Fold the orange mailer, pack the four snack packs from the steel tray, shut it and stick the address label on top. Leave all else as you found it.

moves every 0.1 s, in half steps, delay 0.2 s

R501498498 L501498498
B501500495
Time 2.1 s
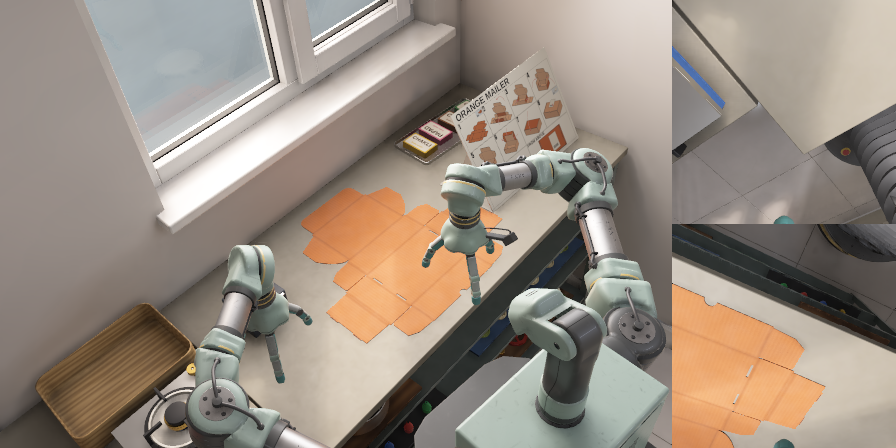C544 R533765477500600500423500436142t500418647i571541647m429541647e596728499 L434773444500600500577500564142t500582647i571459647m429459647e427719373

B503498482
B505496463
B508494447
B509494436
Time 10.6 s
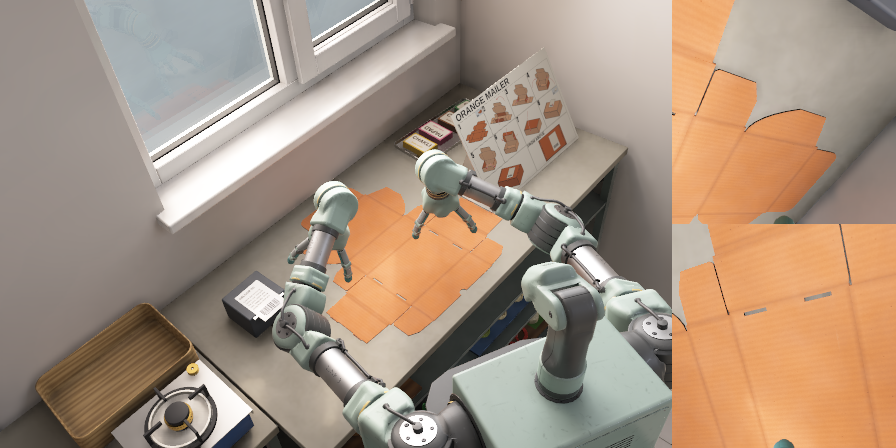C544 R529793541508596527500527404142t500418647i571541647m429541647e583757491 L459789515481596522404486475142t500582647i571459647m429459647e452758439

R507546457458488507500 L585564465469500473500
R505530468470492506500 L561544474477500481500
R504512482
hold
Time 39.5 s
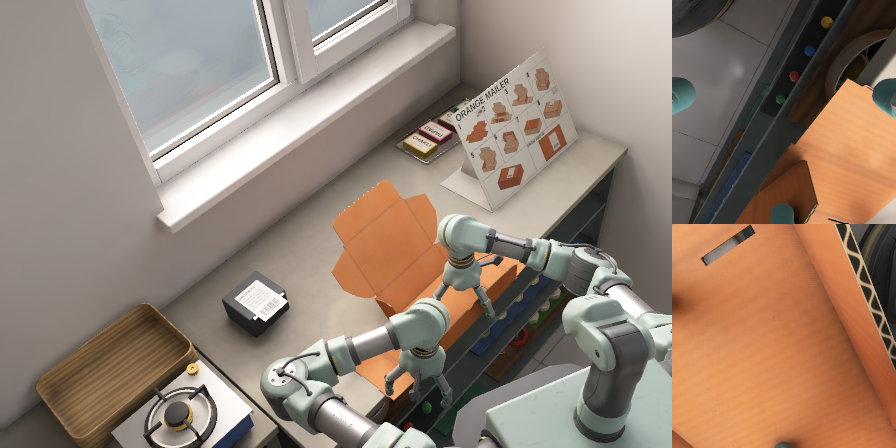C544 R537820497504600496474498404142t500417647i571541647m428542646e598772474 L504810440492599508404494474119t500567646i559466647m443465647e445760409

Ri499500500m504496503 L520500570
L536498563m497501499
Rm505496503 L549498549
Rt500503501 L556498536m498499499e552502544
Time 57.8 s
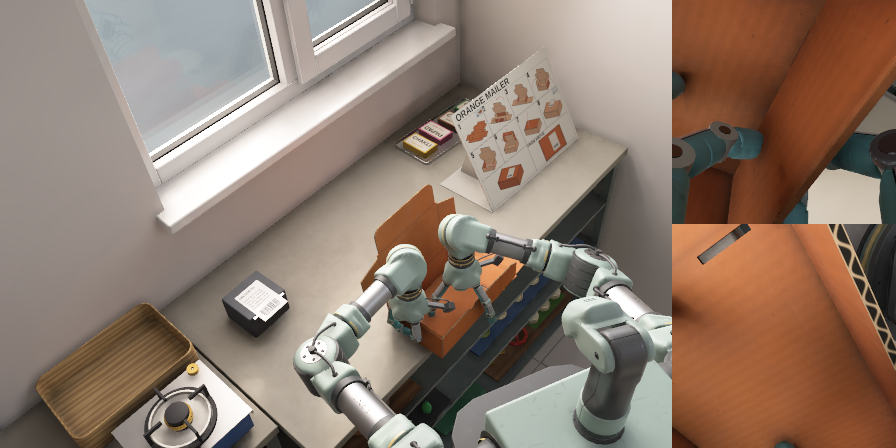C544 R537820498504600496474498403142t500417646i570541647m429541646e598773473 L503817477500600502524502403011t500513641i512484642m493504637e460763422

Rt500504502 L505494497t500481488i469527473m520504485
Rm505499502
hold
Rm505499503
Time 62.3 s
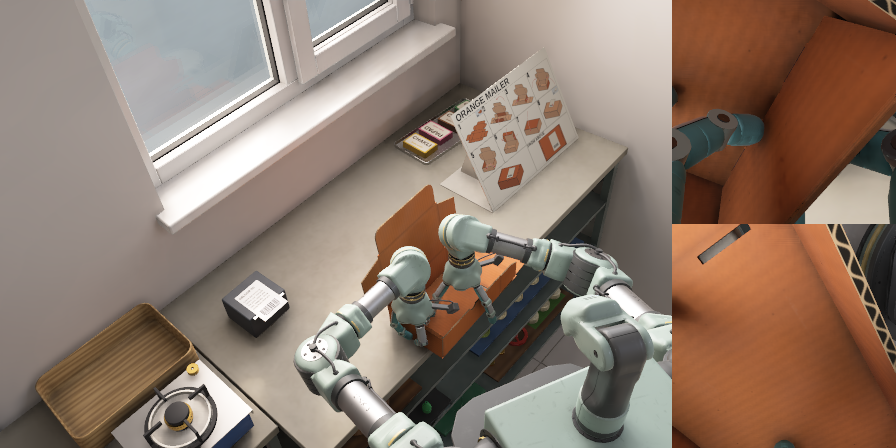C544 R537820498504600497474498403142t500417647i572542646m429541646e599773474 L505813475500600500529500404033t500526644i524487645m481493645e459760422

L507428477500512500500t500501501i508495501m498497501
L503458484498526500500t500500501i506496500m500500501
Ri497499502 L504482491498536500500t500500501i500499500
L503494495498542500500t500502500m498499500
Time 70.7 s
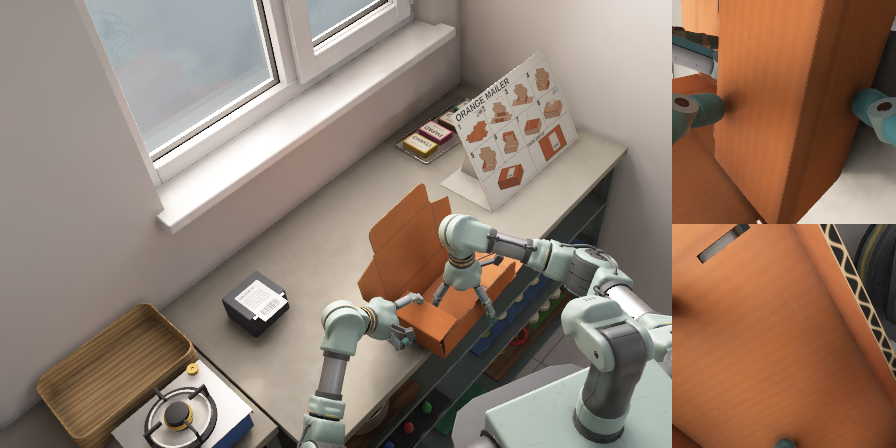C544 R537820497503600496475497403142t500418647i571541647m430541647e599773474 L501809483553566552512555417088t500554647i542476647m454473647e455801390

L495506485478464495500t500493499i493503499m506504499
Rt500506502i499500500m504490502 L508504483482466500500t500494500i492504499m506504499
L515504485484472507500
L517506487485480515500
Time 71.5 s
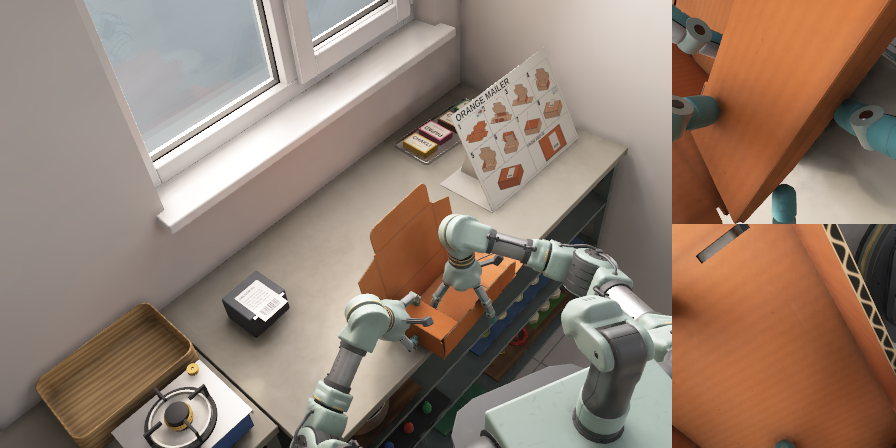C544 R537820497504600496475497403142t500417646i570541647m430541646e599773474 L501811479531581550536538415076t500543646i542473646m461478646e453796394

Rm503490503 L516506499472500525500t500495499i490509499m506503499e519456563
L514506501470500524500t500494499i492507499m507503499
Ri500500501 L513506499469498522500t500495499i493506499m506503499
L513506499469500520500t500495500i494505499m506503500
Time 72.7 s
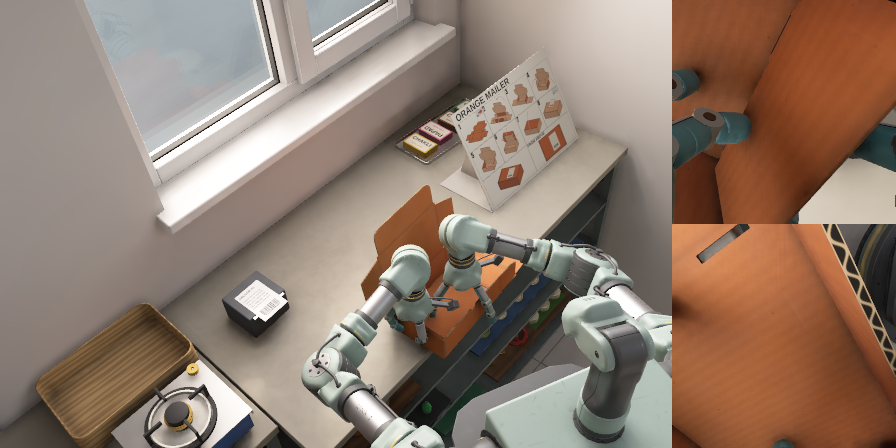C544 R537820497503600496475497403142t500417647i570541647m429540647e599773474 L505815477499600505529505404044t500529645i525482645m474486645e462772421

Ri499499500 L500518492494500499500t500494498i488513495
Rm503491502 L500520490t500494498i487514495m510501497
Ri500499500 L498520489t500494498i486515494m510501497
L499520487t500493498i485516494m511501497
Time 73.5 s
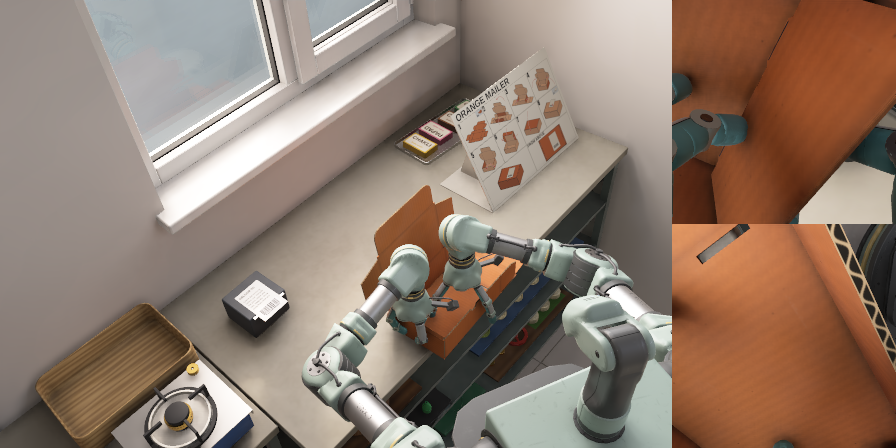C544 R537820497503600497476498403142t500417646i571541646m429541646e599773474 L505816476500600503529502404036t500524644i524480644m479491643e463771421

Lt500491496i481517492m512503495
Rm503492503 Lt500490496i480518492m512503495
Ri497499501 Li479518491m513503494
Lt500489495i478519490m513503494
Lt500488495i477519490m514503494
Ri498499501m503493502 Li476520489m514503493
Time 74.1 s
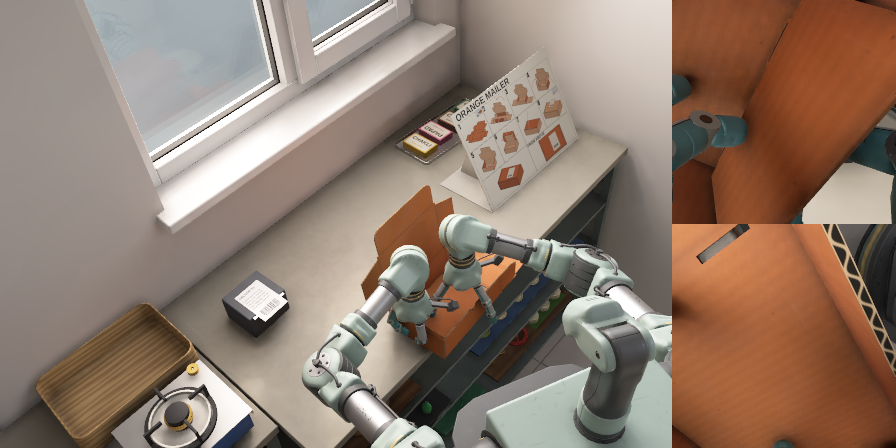C544 R537820497503600496476497403142t500417646i571541647m429540647e598773473 L505816476501600503529502404033t500523643i524480644m482495642e463772421

Rt500508503 Lt500487494i476521488m515503493
R504520499 L499520496496500501500t500487494i475521487m515503492
R502504498496502497500 L499514494501500496500t500486493i474522486m516503492
R500490498500496500500e496500499 L497508493504500493500
R499488496499484504500m503494502 L497506493503500495500t500485493i472523485m517503492
R500490490501468506500t500504501 Lt500485493i471524484m517503492
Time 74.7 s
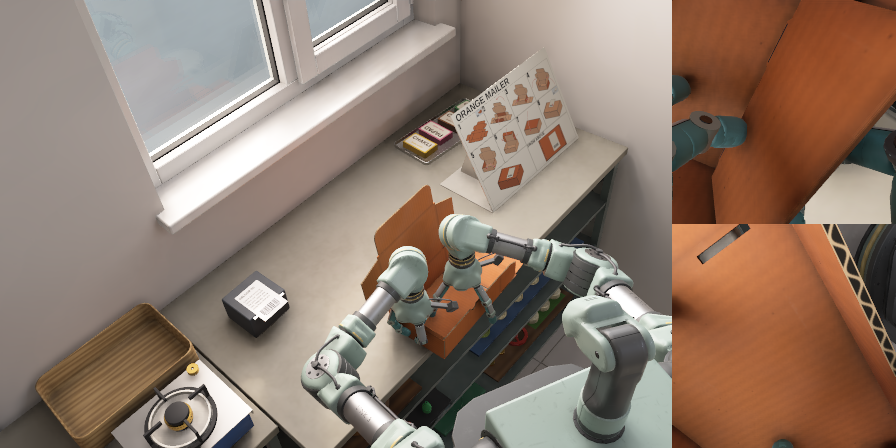C544 R537820497503600496476497403142t500419647i571541647m429538647e599773474 L505816476503600504529503404031t500522643i524480644m484497640e462772420

R501494488500460508500t500497499i499499500m499504499 Lt500485493i469524482m517502491
R501496486500454508500t500494498m498506498 Li469524480m517501491
R497498487501454506500t500494498i500499500m498506498 Lt500485492i468525479m518501490
R494498482499454506500i501500500 Lt500484492i467526478m519501490
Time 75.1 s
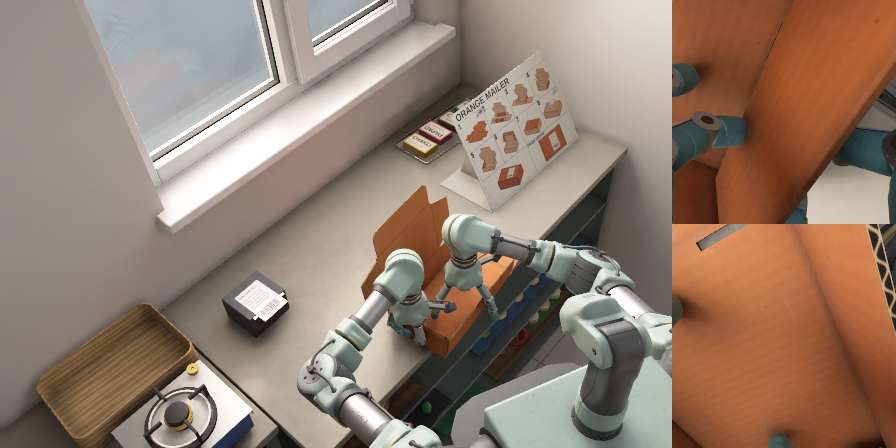C544 R536818496500600498494498400141t500423648i569540647m431536648e600775473 L505816476505600506529505404028t500520642i523480644m486500640e460773418

R488498479499454504500i502501499 Lt500484491i467527477
R485496474499458504500 Lt500483491i466527476m520501489
R479498473500472502500 Li465528475m521501489
R476498470500486502500e475512491 Lt500482490i464528474m521501488
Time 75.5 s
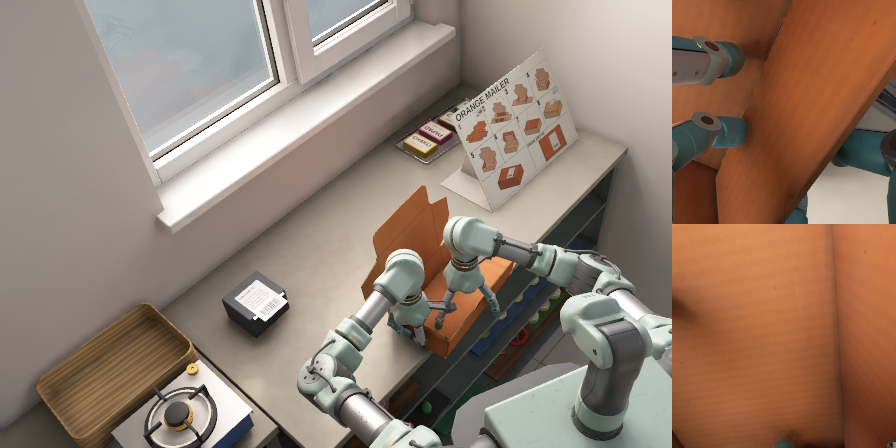C544 R535818493497600497525497403142t500418647i571541646m430541647e600777472 L505816476505600506529505404027t500519642i523479644m486500639e460773418

R475500472i499500501 Li464529473m522501488
R476502470m497502499
R477506473m493504497
R479510473i497499502m489507496 Lt500482490m522498488
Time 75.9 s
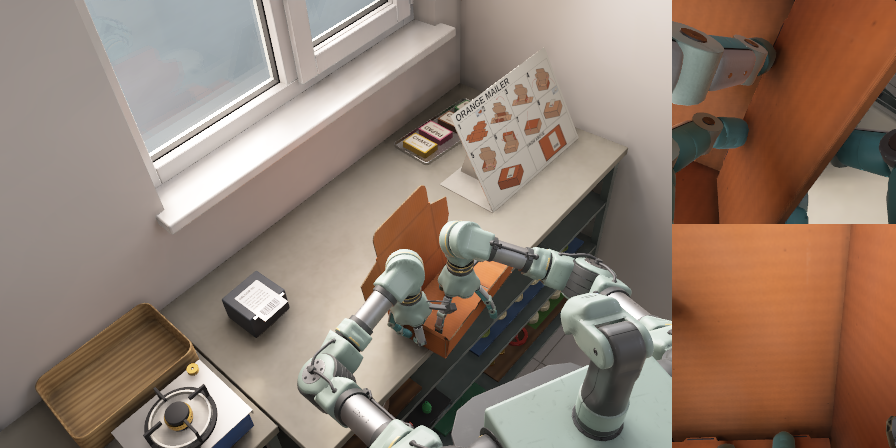C544 R531817489496600496531498405142t500418647i573542646m438536650e598778471 L505816476504600506529504404025t500519642i522480644m487501639e460773418

R485518476i497498502m484509494
R488526479m480512493
Rm476514491
Ri496497502m474516489
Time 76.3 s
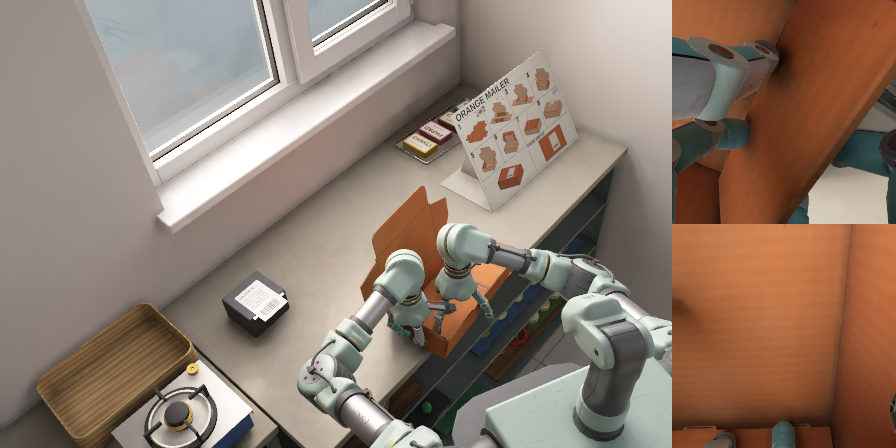C544 R530817488495600496531498405139t500418647i573542646m443532651e597778471 L505816475504600506528504404024t500519642i521480644m487502639e460773418

Rm471518487 Li467529473m522497489
Rm469519485
Ri496497501m467520482
R487522483m465521479 Li467529472m522496489
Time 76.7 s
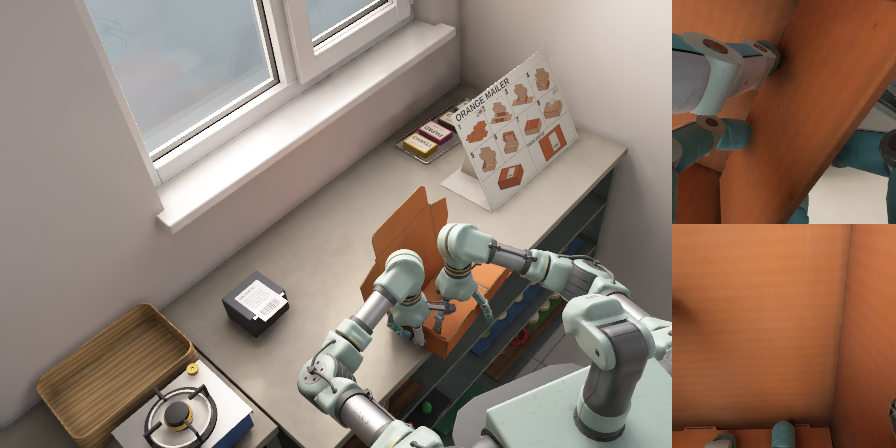C544 R530817488494600495531497405138t500418647i571542647m442533652e597779471 L504817475504600505528504404024t500519642i521481644m487502639e460773418

R482514486501492494500m463522477
R476504489501488494500i500498501m462522474
R474496488i501497501m461522472
R477490485m462521473 Lt500482489i467526475m521503487
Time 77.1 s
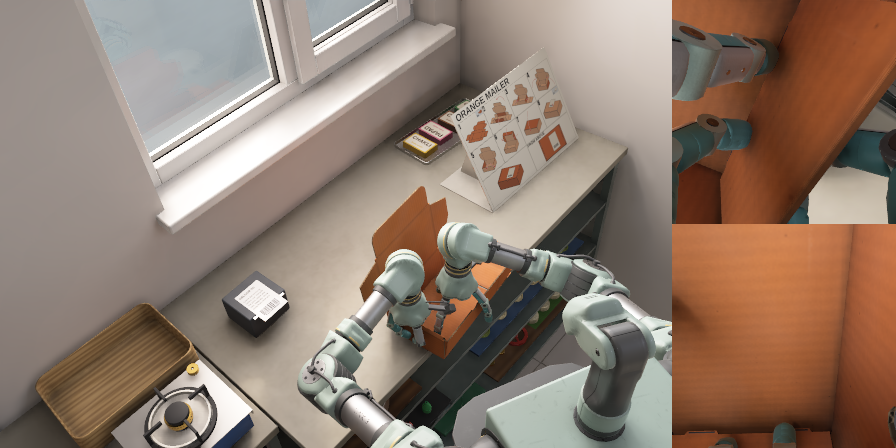C544 R530817489495600495532497405138t500418647i568541647m440535653e597779471 L504817475503600505528504404024t500519642i520481644m487502639e460773418

R481488482i501498500m463519474
R484488480m465518475
Ri501499500m466517476
Rm467516477
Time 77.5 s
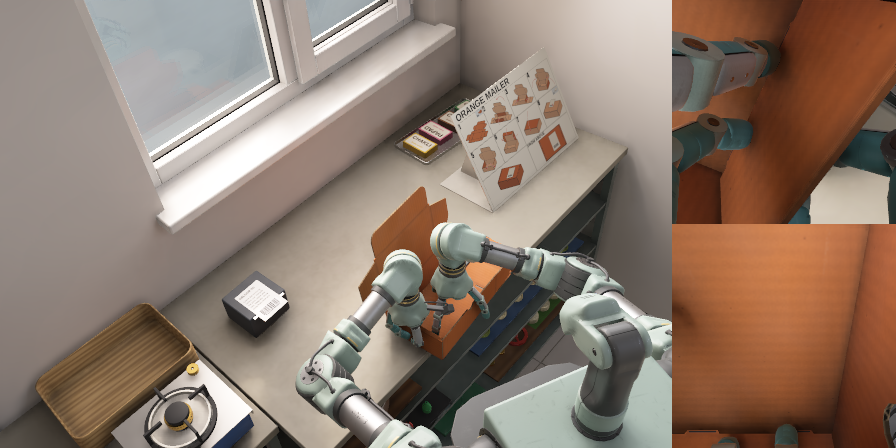C544 R528817489499600497535498406139t500418647i570540647m440537653e594776471 L503817475504600505528504404023t500519642i520482644m488504638e460773418

Rm468515478
Ri499500500m468514479
hold
R494500491m468515483
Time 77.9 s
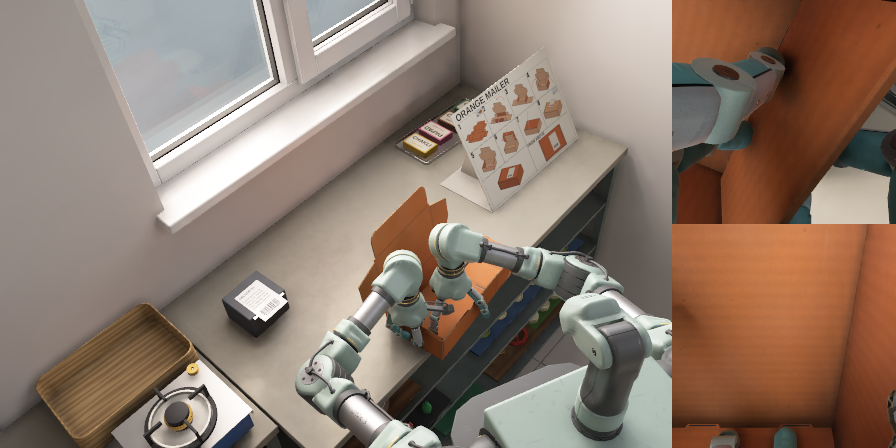C544 R527816488498600497535498407141t500418647i572540647m439536647e594776471 L503817475504600505528504404023t500519641i520482644m489504637e460773418

R502502498497498503500i500500501m468516483
R513506507497494504500m467517483
R518512512495492505500m467517482
R518516512493490505500i498498501m470517482 Lm518499489
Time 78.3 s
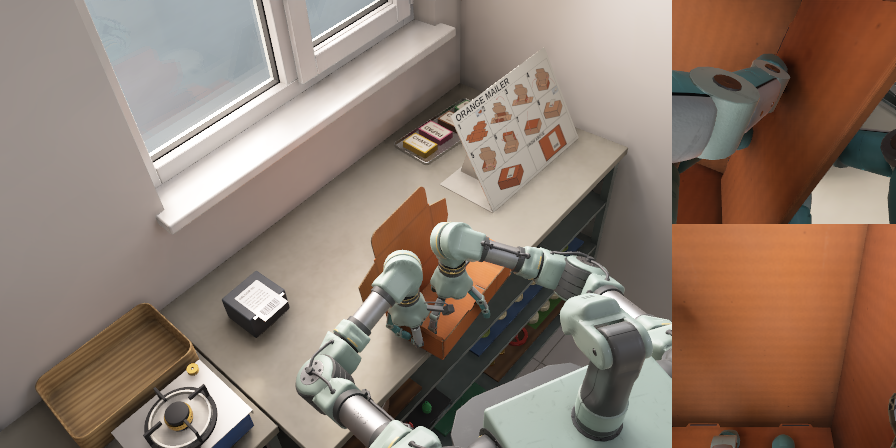C544 R528816489498600497536498407142t500418647i572542646m434537645e594776471 L504817475504600505528504404023t500519641i520482644m489505637e460773418

R509518504495492505500
R501516496m480515485
R495518487i499498500m484513487
R494522482m487512489e487526485
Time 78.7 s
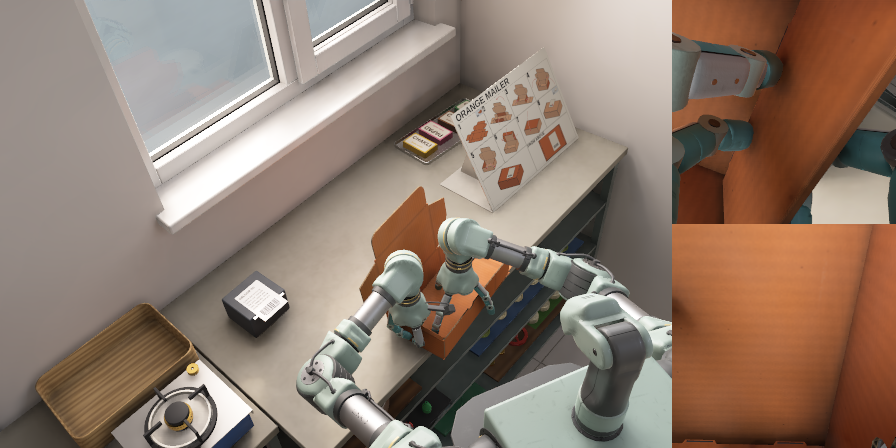C544 R531818492495600495540497408142t500418647i571542647m419541642e597778471 L504817475504600505528504404023t500519641i519482644m489505637e460773418

R494522482m489511490
Rm491511491
Rm493510493
Ri500498501m494510494
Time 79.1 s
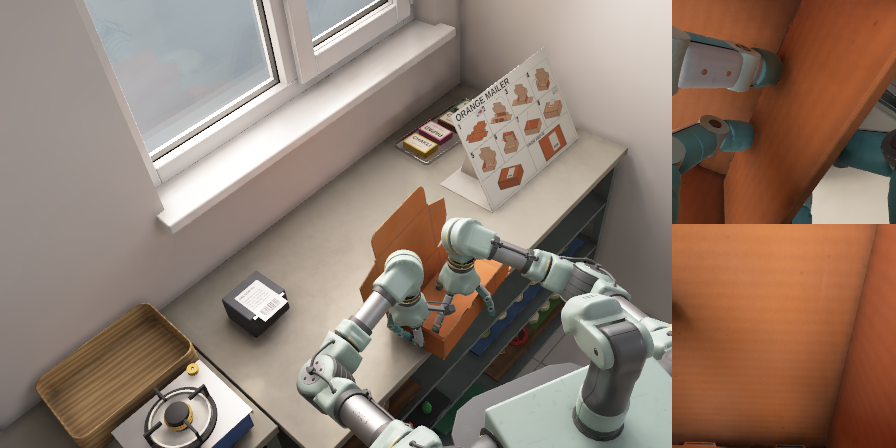C544 R532819492493600493539497408142t500418647i571541646m418542642e597781470 L504817475504600505528504404022t500519641i519482644m489505637e460773418

R493518484m496510495
Rm497510496 Lt500487493i476518485m513501493
R495518487m499510497 L508500502t500496498i493506497m504500498
R496518489i497498502m500510497 L506500501t500501500i501500500m499499500
R498516491m500510497 Lt500502500i502499500m498498500e508510502
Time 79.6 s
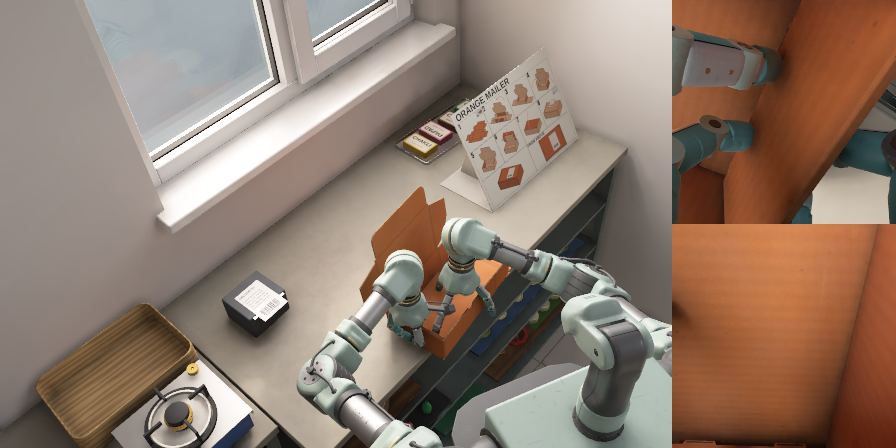C544 R531819492493599493539496408142t500418647i573541646m421542644e597781470 L504817475504600505528504404023t500520641i519482644m489506637e460773418

Ri496497502m500509497 L507490497498496500500t500502500i502499500m497498500
Ri495496503m499507497 L505452485493488503500t500504501i503499501m495496502
Ri494496503m499506498 L505410475490484508500t500511504i508499502m484487507
R498512491t500501500m498504498 L505386466492490509500t500514504i508501502m482483508
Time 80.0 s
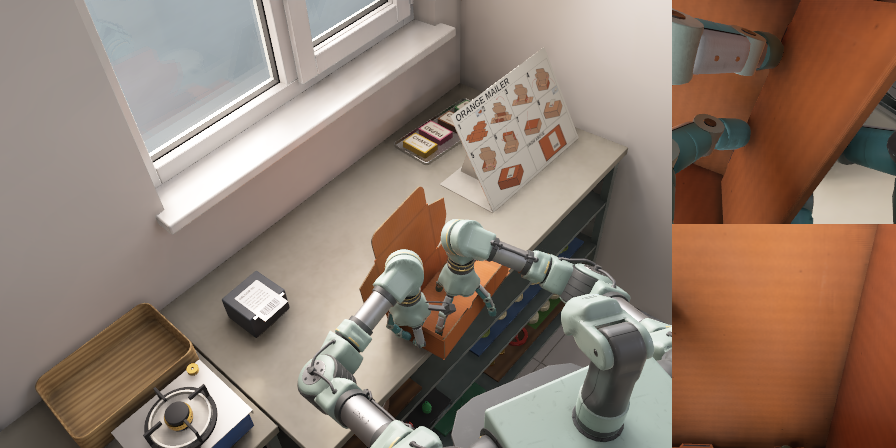C544 R532820492494600494540497408142t500417647i573542646m426545645e597781470 L504816475504600504529503404029t500523642i522480644m486504637e460774418

Rm499503499 L507398465495502505500t500512503i506501501m488484506e485410513
Rm499502499 L505434475498522500500t500504501i504501500m494489503
Rt500503501i498499501m500501500 L505470485498536498500t500501500i504500500m497493501
Rm500499500 L504490493500544500500m498496501
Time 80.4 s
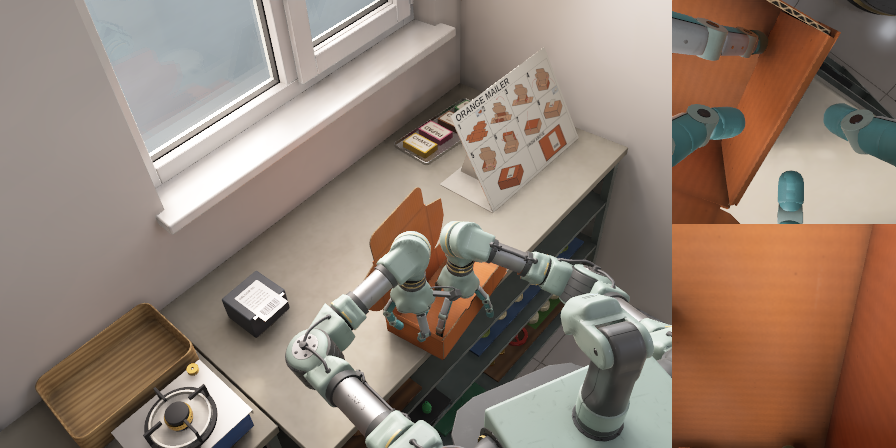C544 R531820491494600495541498409142t500416646i569540648m427546645e597782469 L505799469499600500533500406054t500537646i530481646m470487645e457757421

Rt500504502 L504498493500546500500t500502501i503499501m497497501
Rt500504502i499500500m501498501 L504498493500548500500
Rt500505502m501497501 L504498493500548500500t500503500i502499500m497498500
Ri500501500m501496502 L503496495500548500500
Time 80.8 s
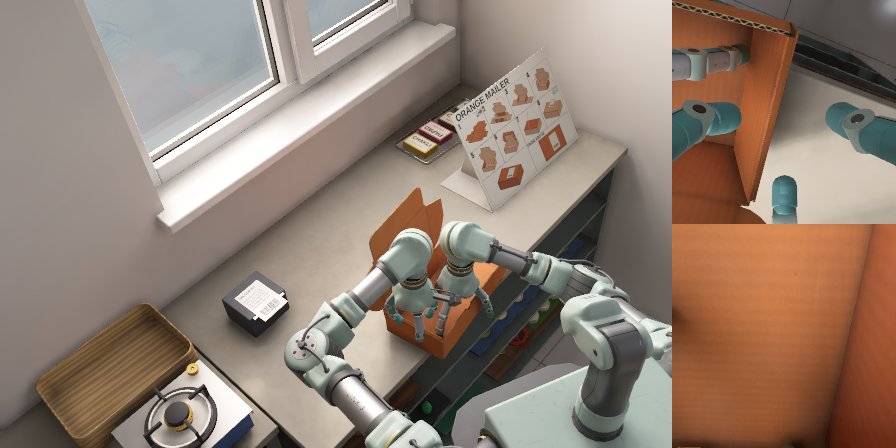C544 R531820491494600495541498409142t500416646i569540648m427546645e597782470 L506797468500600500504500400062t500539647i534480647m467481647e457756421

Ri501500500m502495502 L501496494500548500500t500503500i502499500m498498500
Rt500506502i501500500 L502496492500546500500
Rm503494502 L502498492500546500500t500502500i503499500m498499500e502502500
Rm503493503 L504498493500546500500i502499500
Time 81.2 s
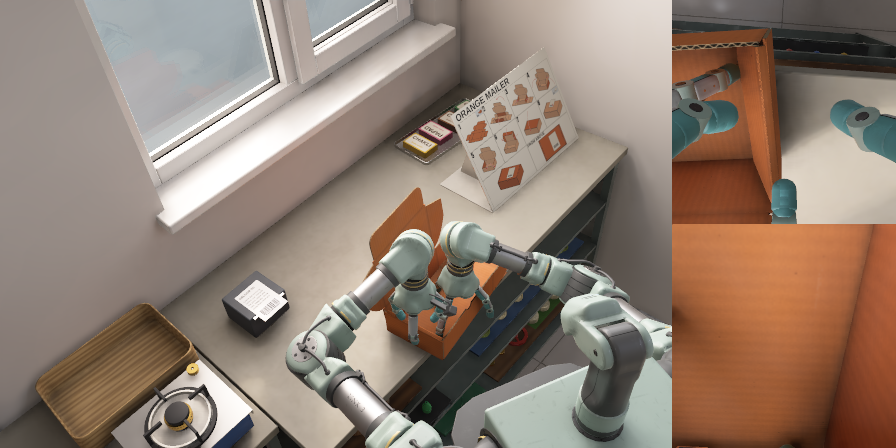C544 R531820491494600495541498409142t500416646i570541647m427545645e597782469 L507797467500600500478500402066t500541647i535479647m464480647e457757421

Ri500499500m503493503 L503498495500548500500t500502500i502499500m498499500
Rt500506503m504492503 L504498493500548500500e500500500
L504498493500544500500e496492499
Rt500507502 L501496496500528500500
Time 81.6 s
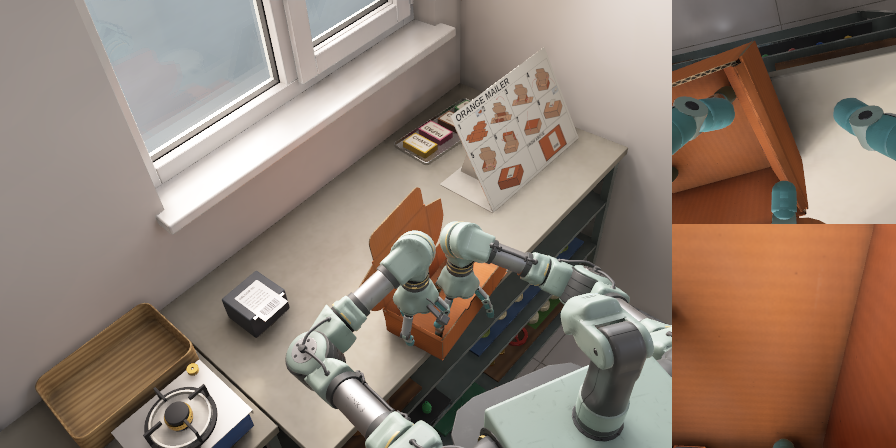C544 R531820491494600495541498409142t500417646i571541647m430539648e597782469 L507797466500600500451500413070t500543647i537478647m463479647e457758421

Rt500507502m499501499 L500496498500514500500
Rm498502499
Rm497503498 L500498498
Rm497504498
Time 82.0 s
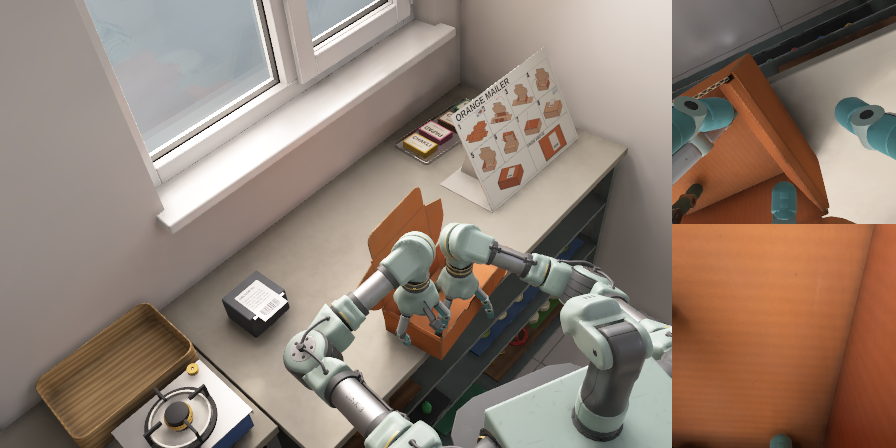C544 R531820491494600496541499409142t500417646i571541647m432536648e597782469 L507797465500600500437500422071t500544647i538478647m462478647e456756421

Rm496504498
Rt500507502m495505498
Rm495505498
L501498496
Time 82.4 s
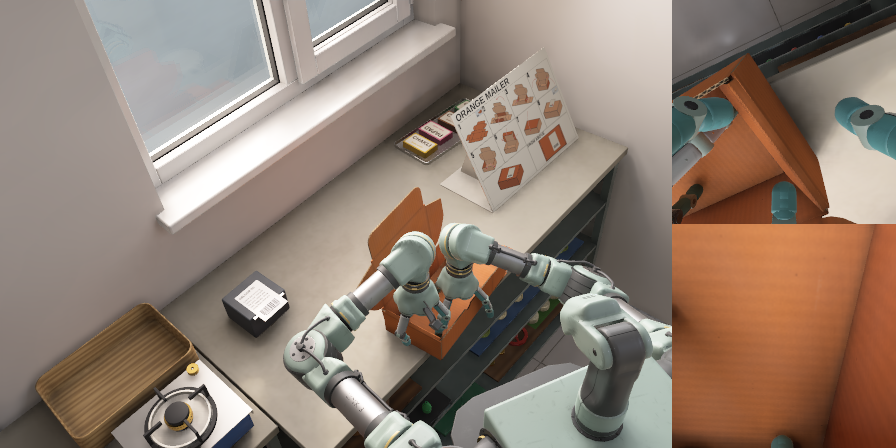C544 R531820491494600497541499409142t500417646i571541646m431538648e597782469 L507797465500600500437500422071t500544647i538478647m462478647e456756421

Rt500507503m495506497
Rt500508503m494506497
hold
Rm493506496
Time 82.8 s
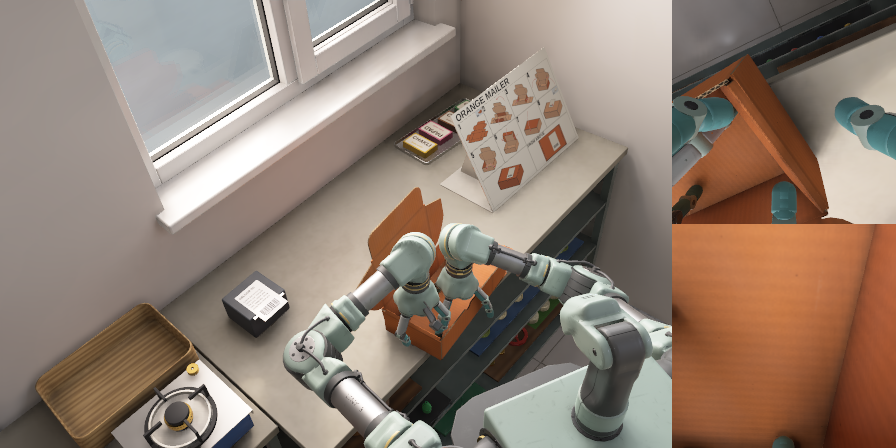C544 R531820491494600497541500409142t500418646i571541646m431540648e597782469 L507797465500600500437500422071t500544647i538478647m462478647e456756421

hold
L498504500
Rm492506496 L492512498
Rm492506495 L489520496500498500500
L493522496
Rm491507495 L496522497
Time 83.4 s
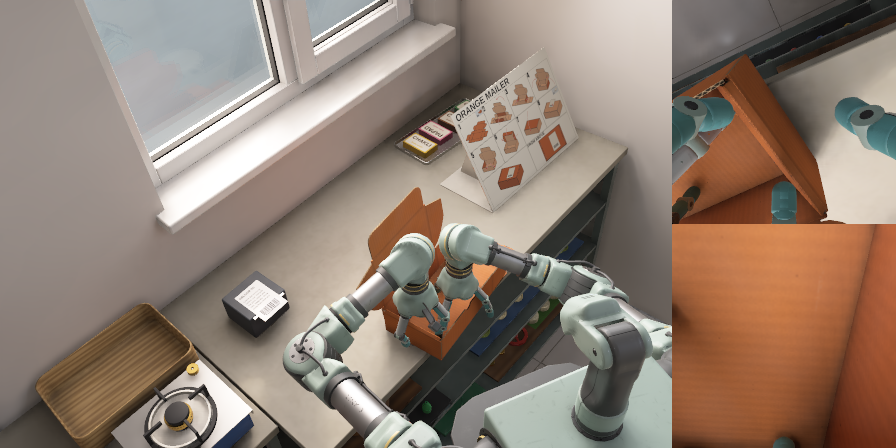C544 R531820491494600497541500409142t500418646i571541646m431540648e597782469 L506798465500600500437500422071t500544647i538478647m462478647e456757420

Rm491507495 L500522498
L500526498
Rm491507495 L500532498m499499501
Rm490508494 L500534498i501498501m499498501
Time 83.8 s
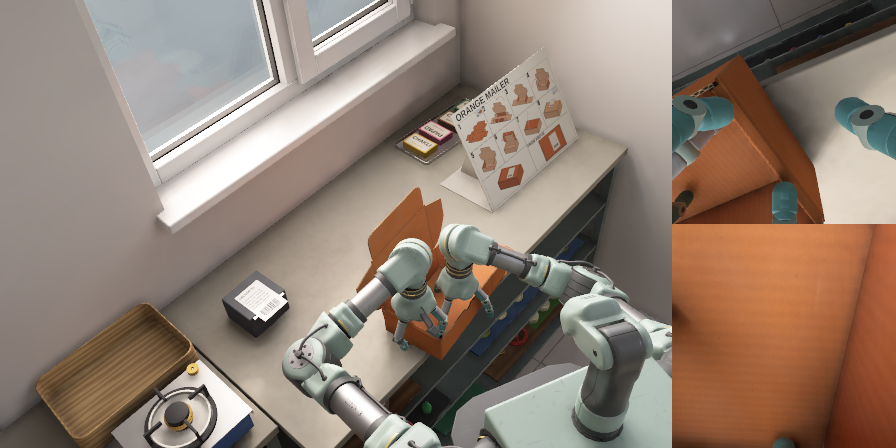C544 R531820491495600498541500409142t500418646i571541646m430540647e597782469 L506800465501600501438501421071t500544647i538479646m462479646e455760419

L500534498
Rt500508503 Li500497502m499497502
Rm489509493 L499532496i500497503
Rm488510493 Lm498496503
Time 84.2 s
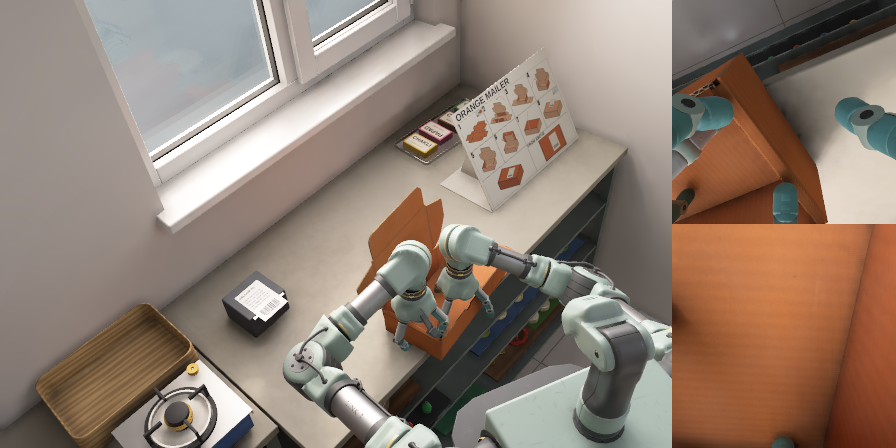C544 R531820491495600498541500409142t500418647i571541646m431539648e597782469 L506801465502600503438503422071t500544647i539479645m462480645e455762419

hold
Rm487511493 Li500496503m498496503
Rm487511492 Li500496504
R500502502490500500500
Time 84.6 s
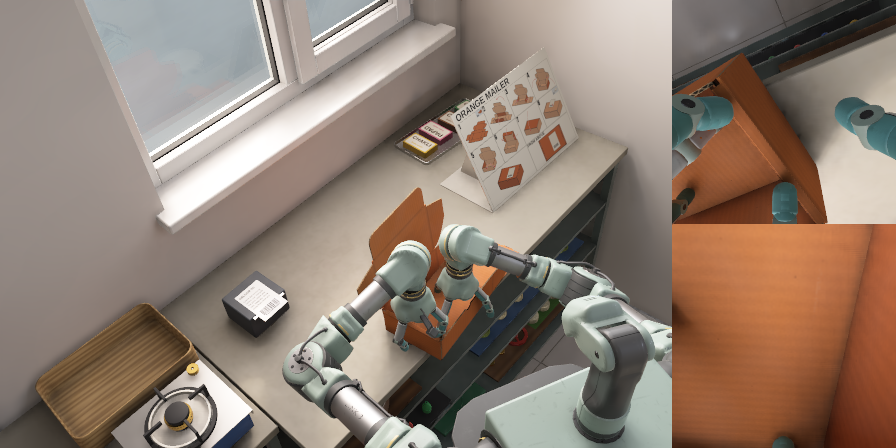C544 R531820491495600499541501409142t500418647i571541646m431539648e597782469 L506801465502600503438503422071t500544647i538479645m462479645e455762418

R498496508490496498500m486511491 Lm497495503
R498490510490494498500t500507502 Li501496503
R498484508492496498500m485511491
R496482501t500503501m484511490
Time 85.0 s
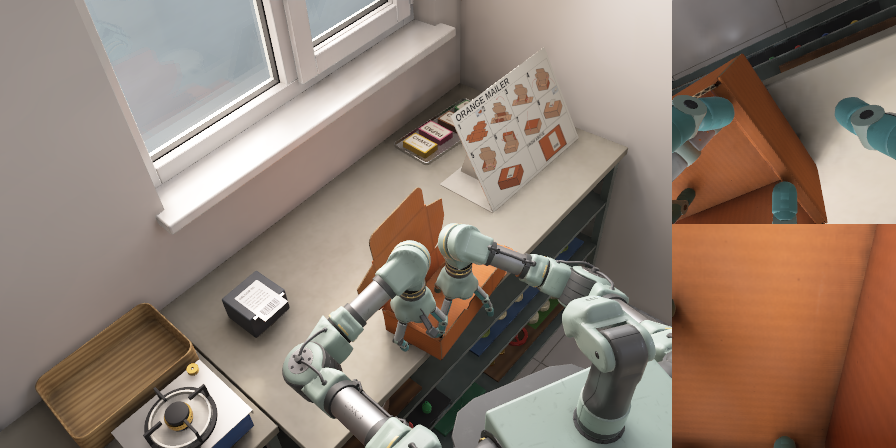C544 R531820492496600498543500410142t500422648i571542646m432540648e596781469 L506801465502600503438504422071t500544647i538479647m462479646e455762418

R489480492494500499500t500501500i499498501 Li501495503
R485482485t500497499m483511489 Lm496494503
R480484477t500494498
R480488477m479512488 Li501494502m496493502
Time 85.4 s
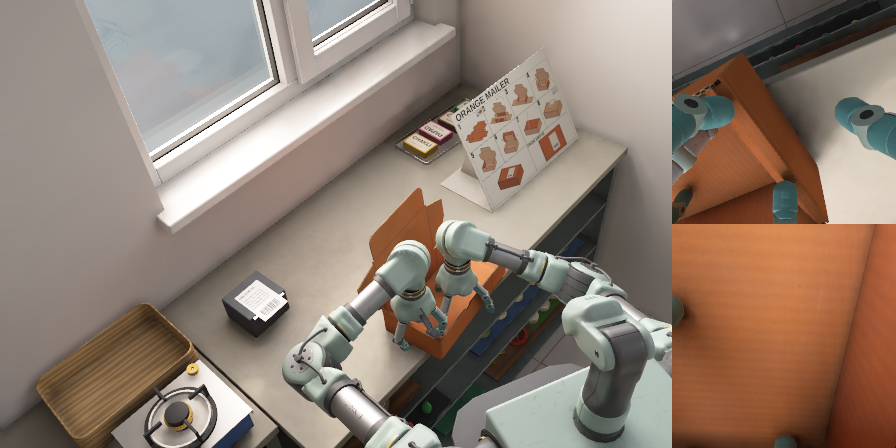C544 R531819493498600498543499410141t500424649i571541647m434540648e595780470 L506801465502600503438504422071t500544647i538479647m463480646e455762418

R483488482m476513487
Rm474515486 Li502493502m495492502
R489486492492498507500t500499500m472515484
Rm471516483 Li502493502m495492502
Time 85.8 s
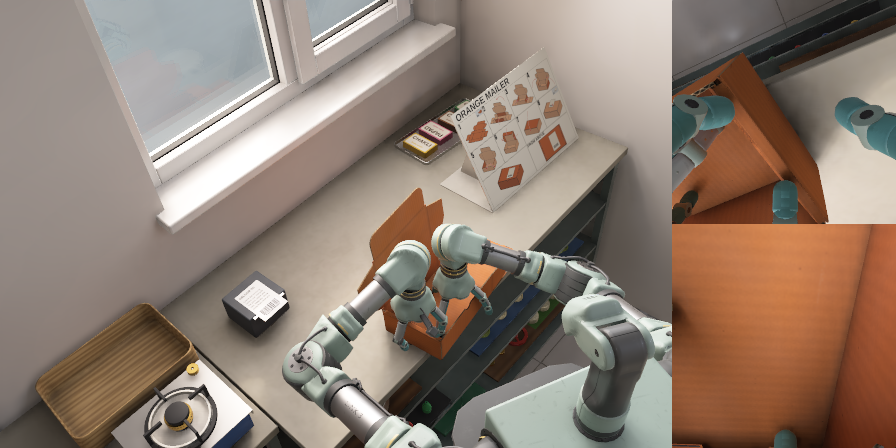C544 R530819491500600499543499410142t500419647i571541647m437538649e594779470 L506801465502600503438503422071t500544647i538479647m463480647e455762418

Rm470516482 Lm495491502
Rt500501500m473515484 Lm494491502
R495490495492500507500t500502500i498499501m489505495
R504496503495502505500t500507502i491495503m501499500 Li502493502
R507500504495504503500m501498500 Li502493501
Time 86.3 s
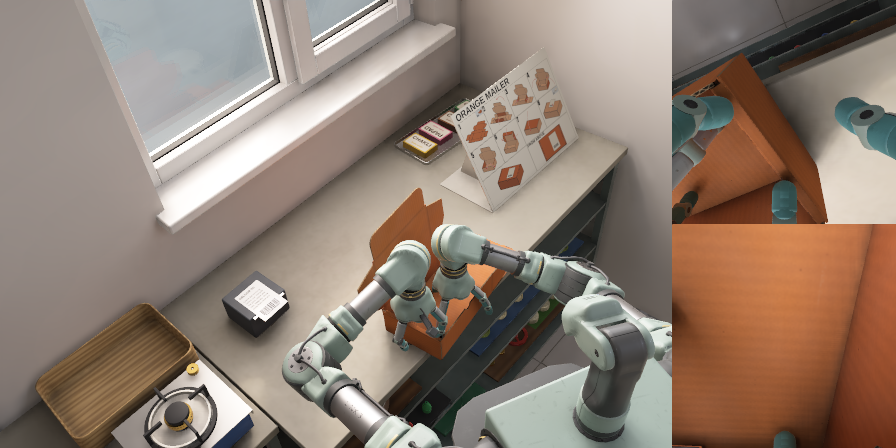C544 R530819491500600499543499410142t500418647i571541647m435538650e594779470 L506801465502600503438503422071t500544647i538478647m463479647e455762418

R506500501498506502500i492496503m501499500 Lm493493501
R501500496500506500500t500503500i496497501
R498498491502506498500 Li502497502
R494496489502506498500t500502500i497498500m501499500 Li503498502m493496502
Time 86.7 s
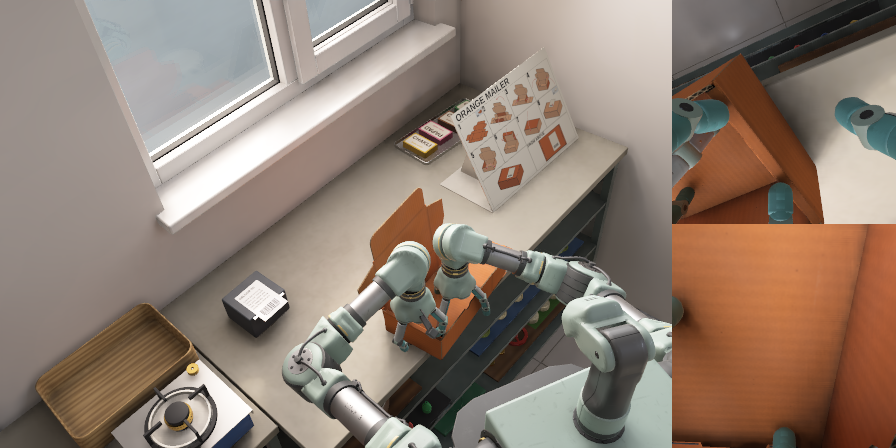C544 R530819491499600499542499409131t500425649i563537649m439536650e595779470 L506801465502600503438504421074t500544647i538475646m463475647e455762418

R495496487500506498500t500503500i496498500m503498499 Li503499502m493496502
R493496486t500505500i494497500m505497499 Lm493497502
R492494488t500506500i493496500m505497499 Li503499502
R492488488t500507500i492496500m506496500 Lm492497502
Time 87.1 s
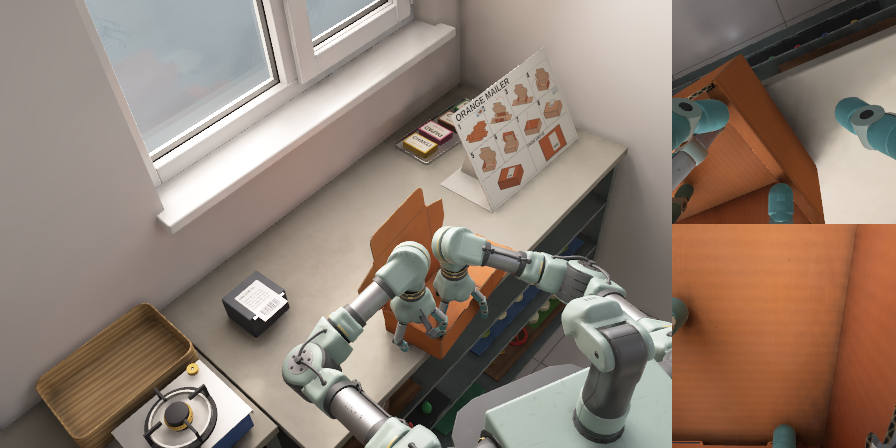C544 R530819489500600500538500408122t500428649i559534650m442534650e594778471 L506801465502600503438504422073t500544647i538475646m462476646e455762418

R494484491t500503499i498499499m500500499 Li503500503
R494484491498502502500t500503499i499499499m501500499
R490490488495500505500t500503499i499499498m501500498
R490496490495500505500t500505500i496497499m504498499 Li504500503m492497503
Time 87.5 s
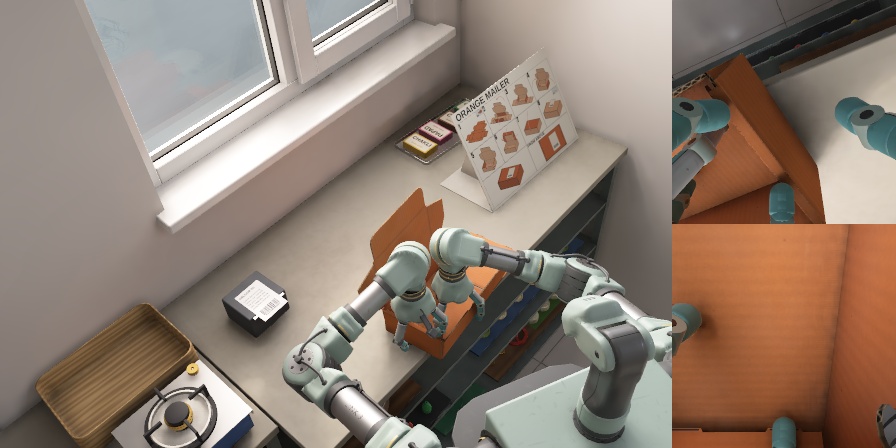C544 R528817487500600500538500407106t500436648i552530649m449530649e594776471 L506801465502600503438504422073t500544647i538476646m462477646e455762418

Rt500508500i493496499m506496499
Rt500499499i503502499m494503498 Li504501502m492498502
Rm491504498
Rt500496499i506503499m492504499
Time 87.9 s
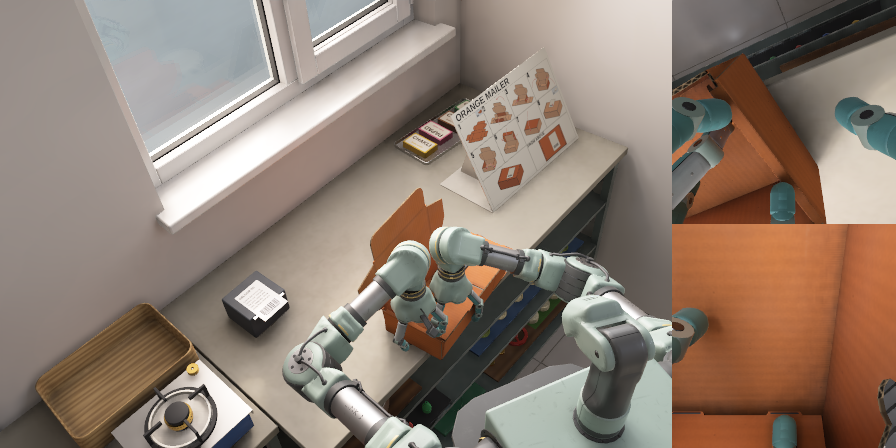C544 R527816486498600498537498407094t500443648i548527648m454527648e593776471 L506801465502600503438504421072t500544647i538477647m462477647e455762418

Ri503502499m494503499 Li505501502
hold
Rm496503499 Lm491498502
R498500500
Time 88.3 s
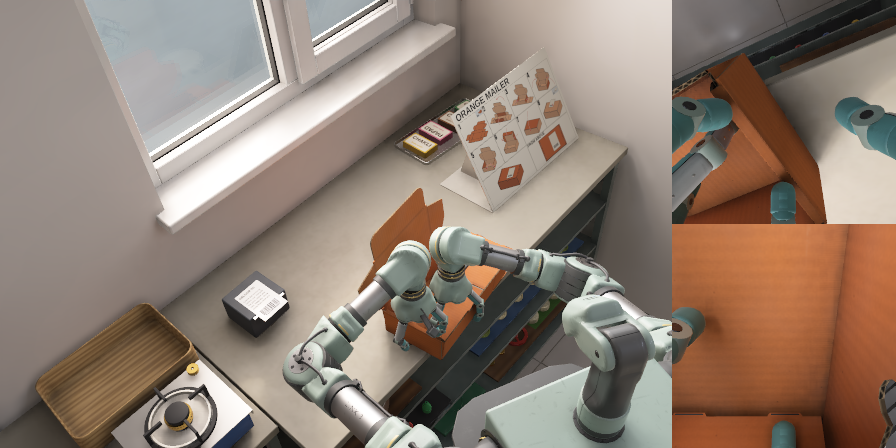C544 R527816486498600497537498407107t500439647i553531647m447530647e594776471 L506801465502600503438504421072t500544647i538477647m462478647e455762418

R498502500
Rm497502500
R498500500 Li506501502
hold
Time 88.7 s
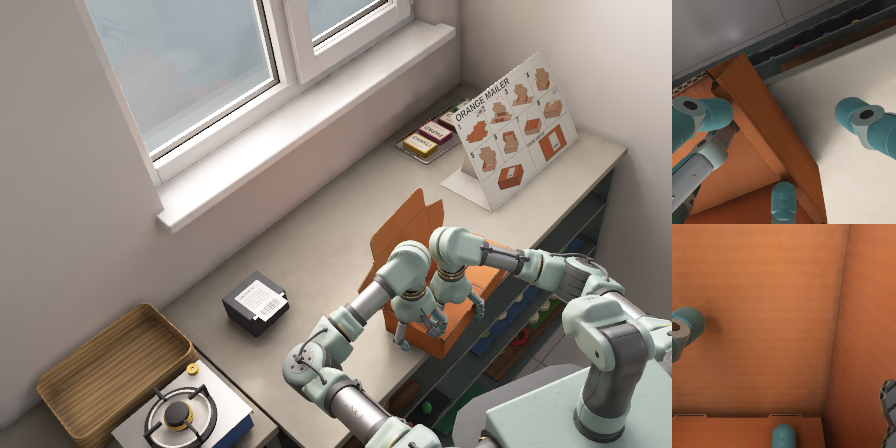C544 R527816486498600497537498407108t500439647i554531646m446531646e593777471 L506801465502600503438504421072t500544647i538478647m462478647e455762418

Rm498500500
hold
R498500502t500494500i505503500m493503500 L499530496m490496502
R498504502498498502500m492504499 L496526497i506500501
